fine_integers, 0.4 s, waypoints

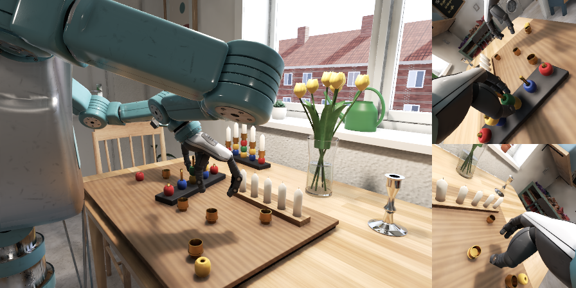R 400 -220 124, 0 0 -100, 65 -76 0, 52, tips 15 13 124, 24 81 126, 7 80 126. L 495 21 91, 0 0 -100, -16 99 0, 25, tips 15 -26 125, 24 -66 126, 7 -66 125. Base. Camera 19 -706 374, 60 77 -23, 79 -62 0
39967,-21955,12378,29464,10774,18,5211,1512,1335,12436,2365,8053,12578,679,8039,12559,49454,2088,9100,-2506,31305,-7,2529,1489,-2576,12470,2430,-6628,12551,664,-6582,12490,0,0,0

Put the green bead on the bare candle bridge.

39963,-21953,12379,29463,10776,17,5259,1522,1242,12437,2363,8074,12579,676,8046,12555,49428,2127,12248,-2626,31292,-12,3337,1480,-2097,12471,2435,-7226,12580,665,-7121,12494,-6,2,0
